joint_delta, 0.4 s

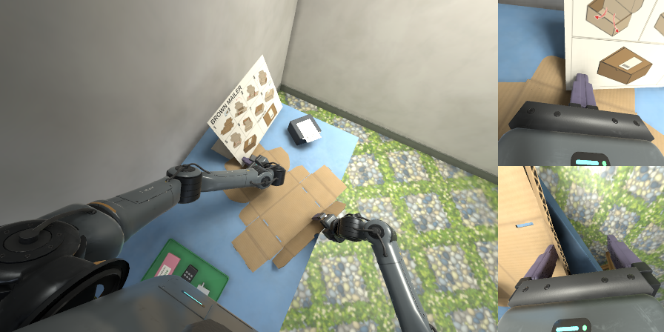R joints 24 36 -47 83 -67 -41 -53, 415 -231 809, 4 10 -99, -37 -92 -11, 94. L joints 36 9 -76 52 3 -99 -50, 511 217 834, 19 80 -57, 98 -22 1, 0. Torso joints 565. Base. Camera 210 27 1673, 32 18 -93, 49 -87 0

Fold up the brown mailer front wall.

R506489480466482451519500 L495528505498499520496501 T498
